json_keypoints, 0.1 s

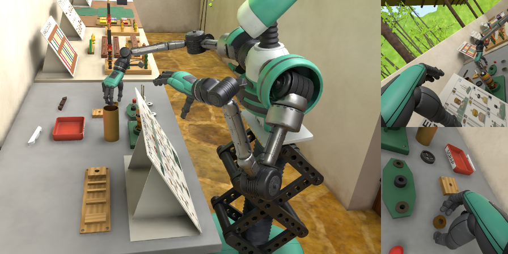R 577 -409 841, -1 1 -100, 64 77 1, 43, tips 15 18 125, 24 76 125, 6 76 125, -10 40 66, -21 40 59. L 410 206 1118, 31 -52 -80, -41 69 -60, 96, tips 15 12 123, 21 -106 124, 4 -106 125, -13 -107 122, -28 -104 102. Base. Camera 578 1174 1536, -20 -86 -46, -98 19 7
{"right": {"points": [578.2, -410.7, 961.1, 557.1, -433.4, 841.0, 597.3, -384.6, 841.3], "thumb": [14.9, 17.9, 124.6], "index": [24.0, 76.1, 125.2], "middle": [6.0, 76.1, 125.3], "ring": [-9.5, 39.7, 65.8], "little": [-20.8, 39.5, 59.5]}, "left": {"points": [373.4, 267.9, 1213.4, 386.5, 245.6, 1082.7, 434.1, 166.1, 1152.4], "thumb": [15.1, 12.0, 123.1], "index": [21.1, -105.7, 124.2], "middle": [4.0, -106.2, 125.3], "ring": [-12.5, -106.9, 121.5], "little": [-28.1, -104.4, 102.2]}, "base": [0.0, 0.0, 0.000]}

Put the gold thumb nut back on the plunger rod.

{"right": {"points": [577.8, -409.7, 956.7, 557.0, -432.5, 836.5, 597.2, -383.6, 836.9], "thumb": [14.9, 17.8, 124.5], "index": [24.2, 75.8, 125.2], "middle": [6.0, 76.6, 125.3], "ring": [-9.6, 39.6, 65.9], "little": [-21.4, 39.5, 58.7]}, "left": {"points": [372.9, 267.9, 1213.6, 386.1, 245.6, 1082.9, 433.7, 166.1, 1152.7]}}
